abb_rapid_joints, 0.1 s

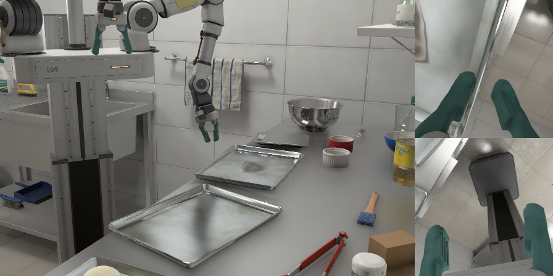R joints -28 7 8 118 -1 55 36, 339 21 1321, 0 0 -100, 0 -100 0, 72. L joints 91 65 9 133 -6 -28 -132, 139 408 991, 20 16 -97, -74 -62 -26, 16. Torso joints 952. Camera 1507 -266 1406, -87 42 -26, 43 90 0
T_ROB_R: MoveAbsJ [-27.5,6.6,8.2,118.4,-1.2,55.0,36.4], vmax, fine, tool0;
T_ROB_R: g_MoveTo 72.0;
T_ROB_L: MoveAbsJ [91.3,65.2,8.9,132.5,-6.5,-27.6,-132.3], vmax, fine, tool0;
T_ROB_L: g_MoveTo 16.3;
Set_torso [951.9];

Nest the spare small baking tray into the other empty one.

T_ROB_L: MoveAbsJ [91.2,65.2,9.0,132.5,-6.4,-27.6,-132.3], vmax, fine, tool0;
